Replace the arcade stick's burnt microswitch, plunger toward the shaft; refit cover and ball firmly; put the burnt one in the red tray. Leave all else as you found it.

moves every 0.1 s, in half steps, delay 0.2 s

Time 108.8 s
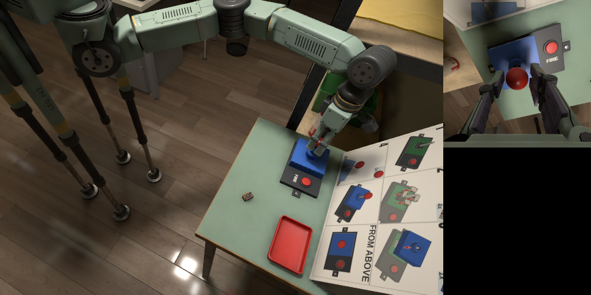C554 R577629349500600500439500421042e511575411

hold
R500500500
hold
R500500500500502500460
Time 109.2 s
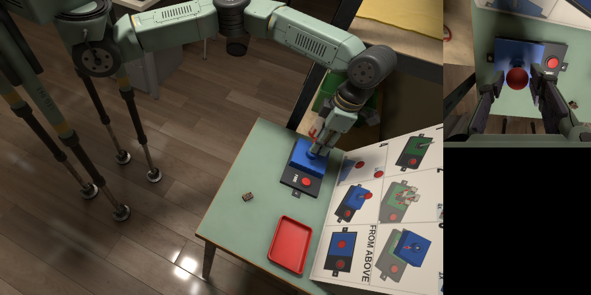C554 R577629349500600500467500405042e510574410

R500500500500510500460
R500500500500524500460
R500500500500554500500
R500500500500582500500
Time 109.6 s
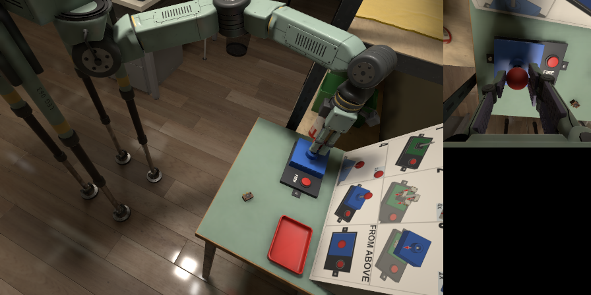C554 R577629349500600500463500407034e510574410

R498500501500598500500
R498500501500598500500
R502500499500464500500
hold
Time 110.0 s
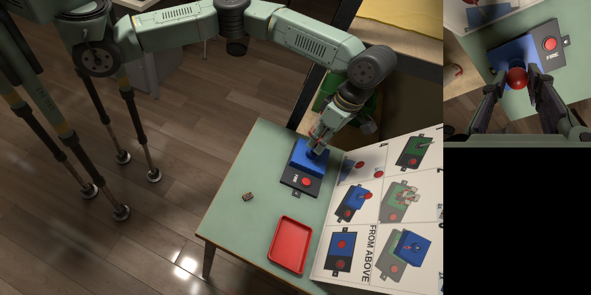C554 R577629349500600500419499442034e511575411

hold
hold
hold
R500500500500510500500
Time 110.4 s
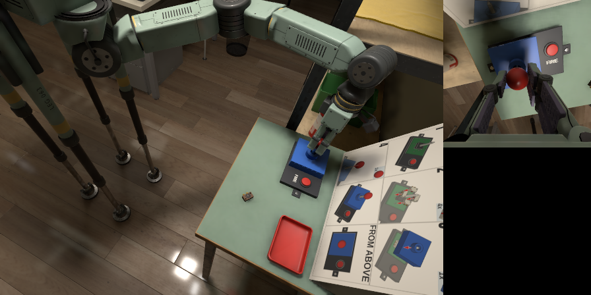C554 R577629349500600500435500424033e511575410

R500500500500518500500
R500500500500522500500
R500500500500520500500
R500500500500514500500
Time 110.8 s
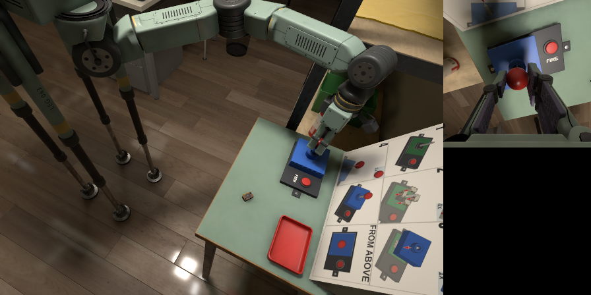C554 R577629349500600500430500429033e511575410

hold
hold
R500500500500522500500
R500500500500542500500
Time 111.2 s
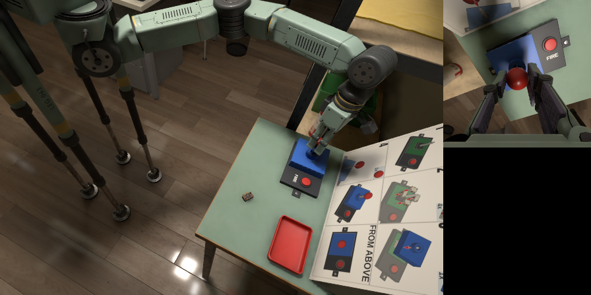C554 R577629349500600500425500434033e511575410

R500500500500564500500
R500500500500582500500
R500500500502598499500
R498500501499604498500
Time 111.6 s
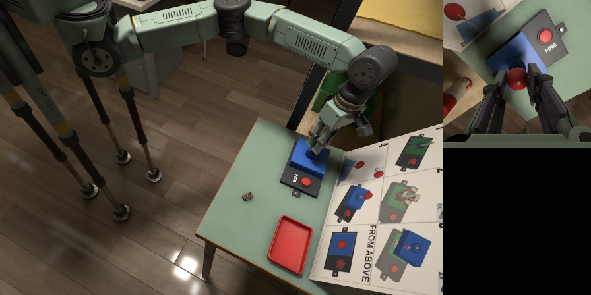C554 R577629349500600500407500462034e511576410

R500500500500488500500
hold
hold
hold
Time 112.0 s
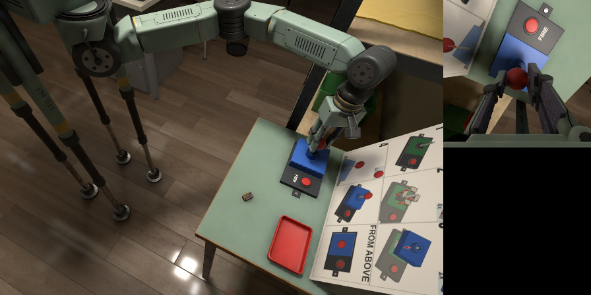C554 R577629349500600500401500486033e511576411

R500500497498498501500
hold
R500500497498508501500
R500500497498518501500
R500500497498522501500
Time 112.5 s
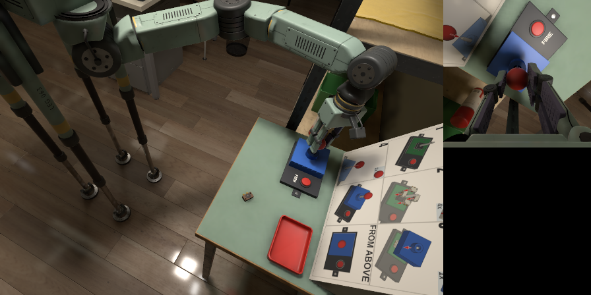C554 R577629349500600500402500482033e511576410

R500500497498520501500
R500500497498516501500
hold
hold
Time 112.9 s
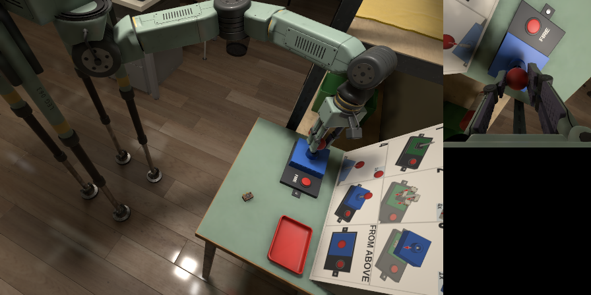C554 R577629349500600500400500494033e511576410

R500500497498522501500
R499500498498544501500
R499500498498566501500
R499500498498582501500
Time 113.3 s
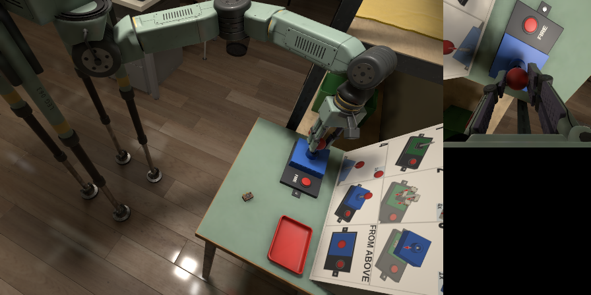C554 R577629349500600500400500504033e511576410

R500500500500598500500
R502500503499602498500
R502500499500472500500
hold
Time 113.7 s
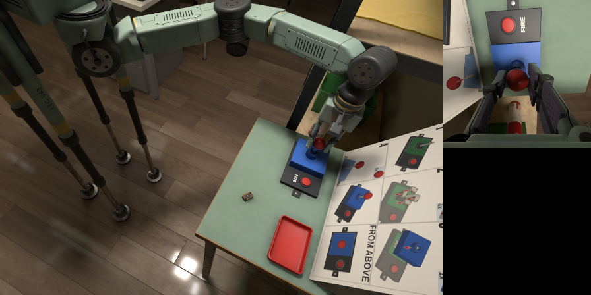C554 R577629349499600500419499559034e511578410

hold
R499500498
hold
R499500498500504500500
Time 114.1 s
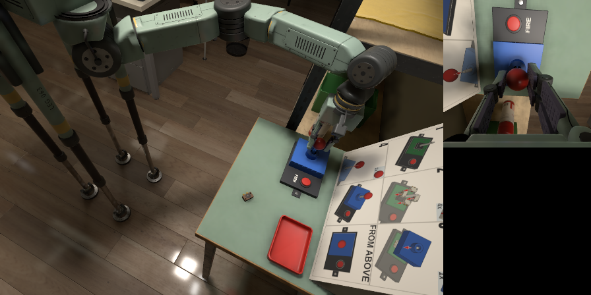C554 R577629349499600499408500539033e511577411

R499500498502512499500
R499500498502520499500
R499500498502522499500
R499500498500520500500
hold
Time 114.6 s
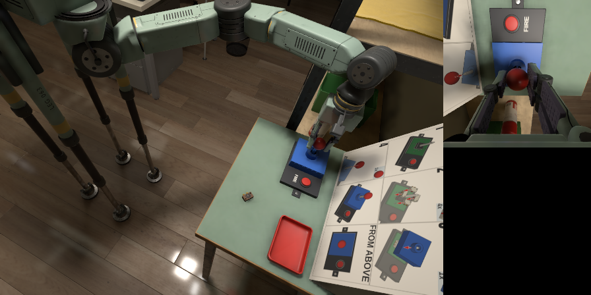C554 R577629349500600500411500545033e511577411

hold
R499500498500522500500
R499500498500544500500
R499500498500566500500
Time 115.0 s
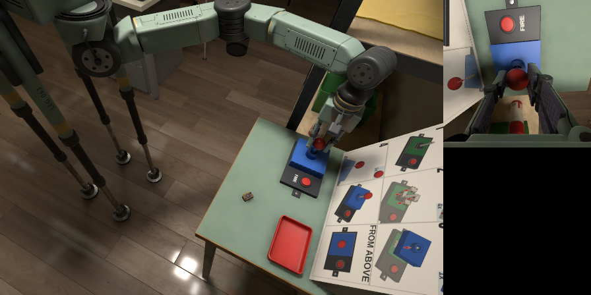C554 R577629349500600500415500552033e511577411

R500500500500580500500
R500500500500590500500
R500500500500500500500
hold
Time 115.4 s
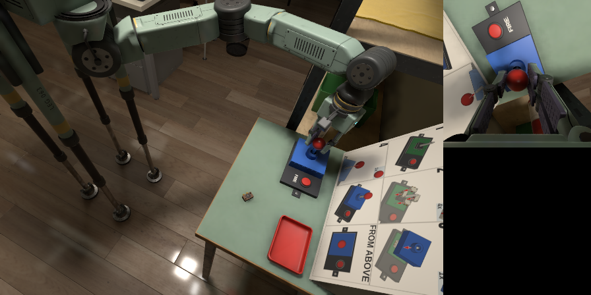C554 R576629349500600501442499582034e511578411

hold
hold
hold
hold
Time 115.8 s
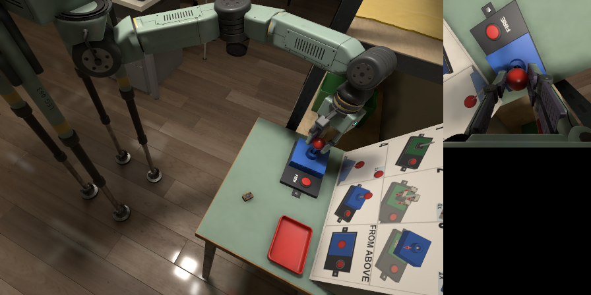C554 R577629349500600501442500582033e511578411

R497500500500510500500
R497500500498518501500
R497500500498522501500
R497500500500522500500
R497500500500514500500
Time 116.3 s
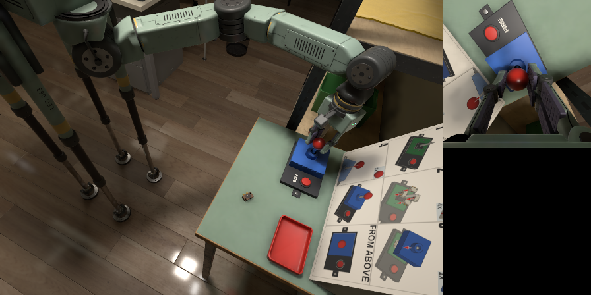C554 R577629349500600500448500586033e511578411

hold
hold
R497500500500522500500
R497500500500544500500
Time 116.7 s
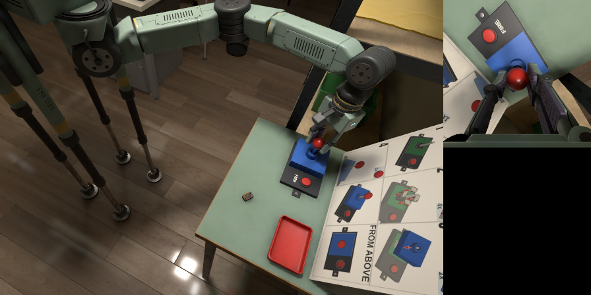C554 R577629349500600500455500589033e511578411

R497500500501566502500
R497500500501580502500
R498500501500578500500
R500500500499570498500
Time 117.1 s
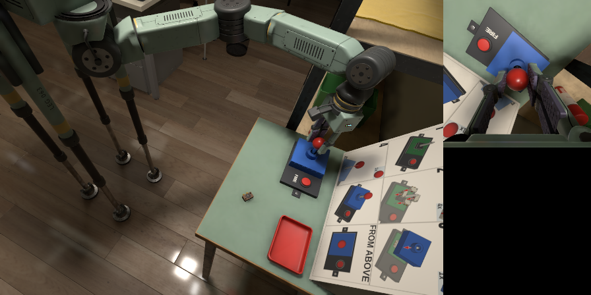C554 R576629349500600500485500599034e511579411

R502500499500552500500
R502500499500534500500
R500500500500524500500
R500500500500522500500
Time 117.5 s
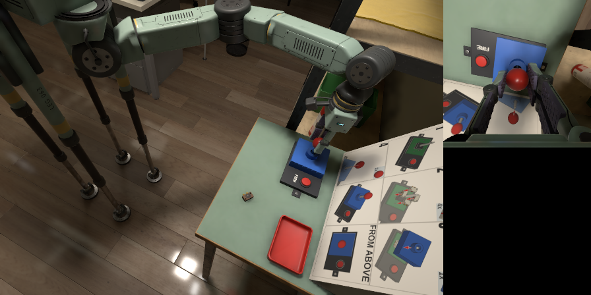C554 R577629349500600500527500596033e511579411

R500500500500524500500
R499498498500522500500
R499498498500516500500
hold
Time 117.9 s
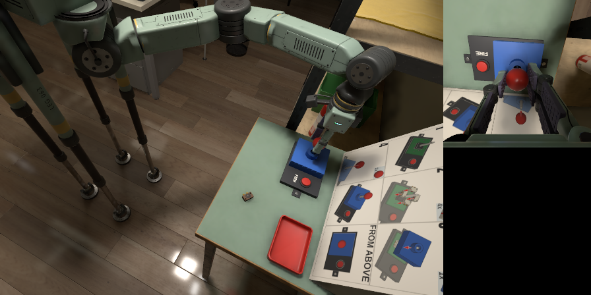C554 R576629350500600500541500591033e511579411

hold
R499498498498502501511
hold
hold
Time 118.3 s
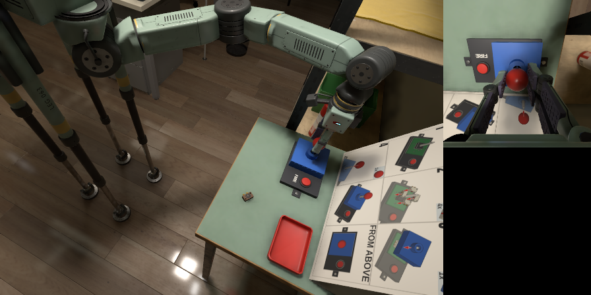C554 R576629350500600501544500590033e511579411

R501500502
R501498502
R501476502
R499454498500502500500
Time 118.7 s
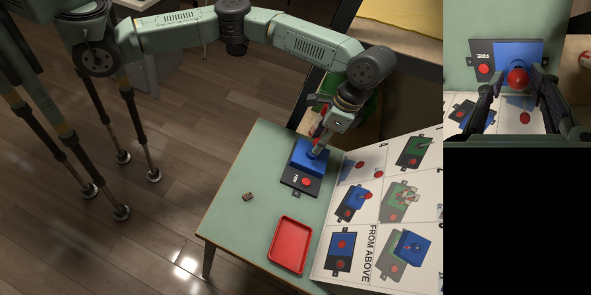C554 R576629349499600500545500589044e511579411

R484446489500506497500
R466458478502510499500
R441480462500518500500
R422502449498524501500
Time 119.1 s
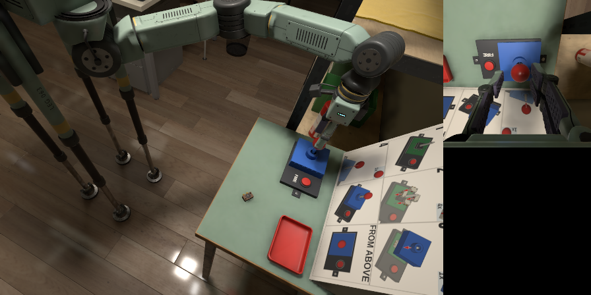C554 R574620348500600500547500588044e511576410

R414522445500526500500
R414532445501528502500
R413540443500530503500
R417542445498530501500
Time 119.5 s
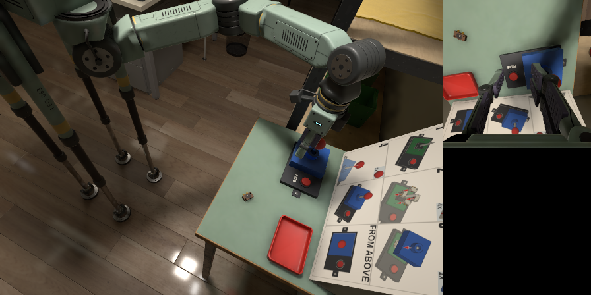C554 R558621338501600500562499579044e510575413

R416546446498530501500
R421550450501530502500
R424558450501528502500
R432558454498524501500
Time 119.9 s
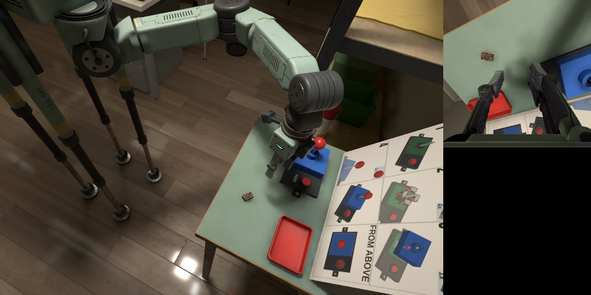C554 R541630327501600500577500564044e511579412

R447554465498520501500
R467546480498514501500
R484528489
hold
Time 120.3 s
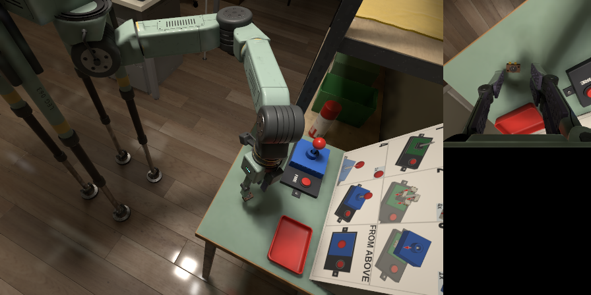C554 R528642319500600500586500550044e513584408

R500500500
hold
R501502502
R501514502500502500500
R504528502500504500500
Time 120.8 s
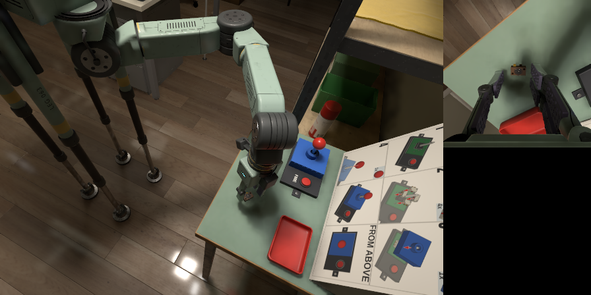C554 R527644318500600500587500549044e513586407

R503530500
R502522499
R500512500
hold
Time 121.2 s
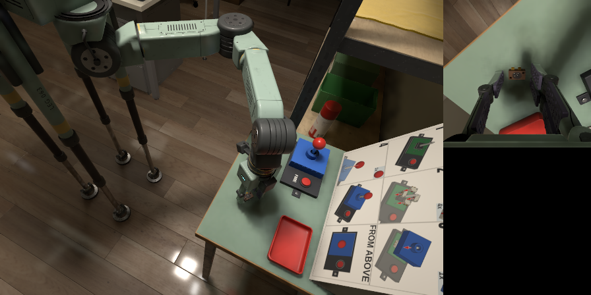C554 R528649318500600500588501547044e513588408

hold
R500500500
R500500500500500500460
R500500500500500500460
R500500500500500500460
R500500500500500500460
